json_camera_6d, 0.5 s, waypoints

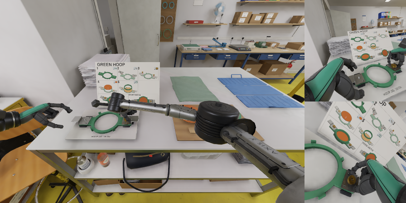R -139 93 608, 0 79 62, 10 -61 78, 11, tips -1 29 124, 31 65 125, 6 45 69, -10 41 62, -21 40 56. L -412 78 504, 57 49 66, 1 80 -60, 66, tips 15 -6 124, 24 -87 125, 6 -87 126, -10 -41 66, -21 -39 60. Base. Head 0 38. Camera 496, 0 -78 -62
{"right": {"position": [-0.139, 0.093, 0.608], "rotation": [-0.995, -0.063, 0.083, 0.104, -0.614, 0.782], "gripper": 0.011, "thumb": [-0.001, 0.029, 0.124], "index": [0.031, 0.065, 0.125], "middle": [0.006, 0.045, 0.069], "ring": [-0.010, 0.041, 0.062], "little": [-0.021, 0.040, 0.056]}, "left": {"position": [-0.412, 0.078, 0.504], "rotation": [0.821, -0.344, -0.456, 0.006, 0.803, -0.596], "gripper": 0.066, "thumb": [0.015, -0.006, 0.124], "index": [0.024, -0.087, 0.125], "middle": [0.006, -0.087, 0.126], "ring": [-0.010, -0.041, 0.066], "little": [-0.021, -0.039, 0.060]}, "base": [0.000, 0.000, 0.000], "head": [-0.001, 0.664]}

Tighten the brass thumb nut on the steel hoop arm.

{"right": {"position": [-0.144, 0.095, 0.606], "rotation": [-0.995, -0.061, 0.074, 0.096, -0.613, 0.784], "gripper": 0.000, "thumb": [0.016, 0.045, 0.123], "index": [0.023, 0.046, 0.120], "middle": [0.006, 0.045, 0.069], "ring": [-0.010, 0.041, 0.062], "little": [-0.021, 0.041, 0.055]}, "left": {"position": [-0.413, 0.078, 0.504], "rotation": [0.820, -0.345, -0.457, 0.006, 0.803, -0.596], "gripper": 0.066, "thumb": [0.015, -0.006, 0.124], "index": [0.024, -0.088, 0.125], "middle": [0.006, -0.087, 0.126], "ring": [-0.010, -0.041, 0.065], "little": [-0.021, -0.039, 0.060]}, "base": [0.000, 0.000, 0.001], "head": [-0.001, 0.663]}
